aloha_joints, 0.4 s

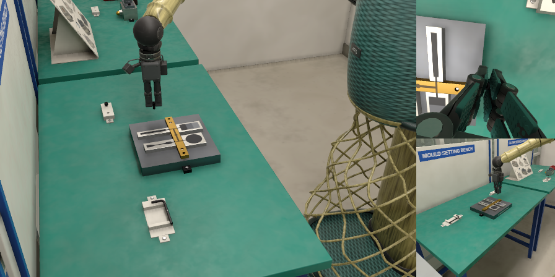R joints 109 29 57 92 -73 -67 -121, 806 -105 100, 0 -1 -100, -7 -100 1, 6. Torso joints 686. Camera 873 1239 852, -15 -82 -56, -98 18 0
[1.896, 0.503, 0.988, 1.605, -1.279, -1.165, -2.113, 0.06, 0.686]

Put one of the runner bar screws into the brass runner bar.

[1.880, 0.513, 1.022, 1.698, -1.327, -1.167, -2.506, 0.00, 0.687]
